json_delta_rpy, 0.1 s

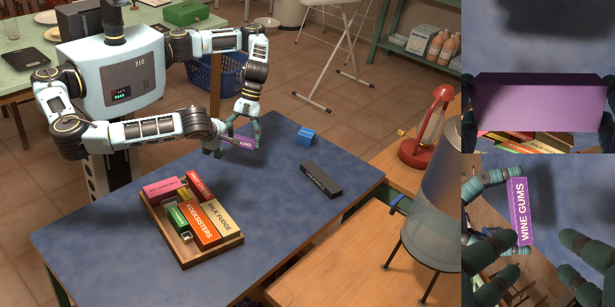R 481 76 173, -24 66 -71, 24 -66 -71, 33, tips 19 -25 131, 19 25 131, -19 25 131, -19 -25 131. L 447 189 110, 14 -38 -91, 85 52 -9, 107, tips 19 62 132, 19 -62 132, -19 -62 132, -19 62 132. Base. Camera 1195 -614 913, -55 56 -62, 69 73 5

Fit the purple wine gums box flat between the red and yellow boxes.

{"left": {"position": {"x": 4.0, "y": -13.8, "z": 3.1}, "rotation": {"roll": -3.9, "pitch": -2.9, "yaw": -1.9}, "grip": 0.83}}
